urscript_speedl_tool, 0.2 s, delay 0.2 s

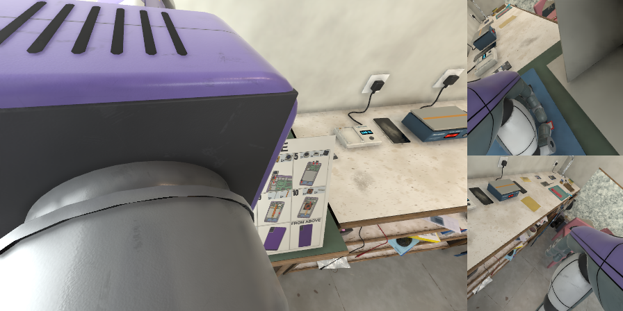R 300 132 19, 0 100 0, 94 0 34, 96, tips 15 -12 123, 21 106 124, 4 106 125, -13 107 122. L 60 523 366, 1 100 -5, -100 1 -4, 0, tips 18 -37 105, 19 -56 107, 6 -43 71, -10 -41 64. Base. Head 70 50. Camera 1398, 0 76 65, 100 0 0

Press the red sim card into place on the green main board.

speedl(in_tool([0.000, 0.000, 0.000, 0.00, 0.00, 0.00]), a=5) # right
rq_move(0) # right
set_thumb([0.000, 0.000, 0.000]) # right
set_index([0.000, 0.000, 0.000]) # right
set_middle([0.000, 0.000, 0.000]) # right
set_ring([0.000, 0.000, 0.000]) # right
speedl(in_tool([0.002, 0.000, -0.016, 0.00, 0.00, 0.00]), a=5) # left
rq_move(255) # left
set_thumb([0.000, 0.000, 0.000]) # left
set_index([0.000, 0.000, 0.000]) # left
set_middle([0.000, 0.001, -0.008]) # left
set_ring([0.000, 0.000, -0.012]) # left
set_base([0.000, 0.000, 0.00])
set_head([0.00, 0.00])
